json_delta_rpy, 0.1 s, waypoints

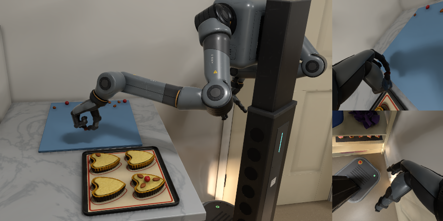R 152 -183 782, -54 4 -84, 83 20 -52, 96, tips 17 -13 122, 29 106 123, 6 107 125, -18 107 121. L 318 580 891, 0 0 -100, -85 -52 0, 1, tips 17 -33 107, 25 -56 109, 6 -45 66, -13 -41 59. Base. Camera -616 1225 1432, 60 -70 -38, -75 -67 4

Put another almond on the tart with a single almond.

{"right": {"position": {"x": -0.4, "y": 0.1, "z": -0.4}, "rotation": {"roll": 0.0, "pitch": -0.8, "yaw": -0.3}}, "left": {"position": {"x": -27.1, "y": 14.5, "z": -0.3}, "rotation": {"roll": 0.0, "pitch": 0.2, "yaw": 3.8}, "grip": 0.00, "thumb": {"thumb_x": 0.7, "thumb_y": -3.0, "thumb_z": -1.0}, "index": {"index_x": 0.0, "index_y": 4.0, "index_z": -3.0}, "middle": {"middle_x": 0.0, "middle_y": 0.0, "middle_z": -0.1}, "ring": {"ring_x": 0.1, "ring_y": 0.0, "ring_z": -0.1}}, "base": {"forward": 1.1, "left": 0.0, "turn_left": 0.0}}
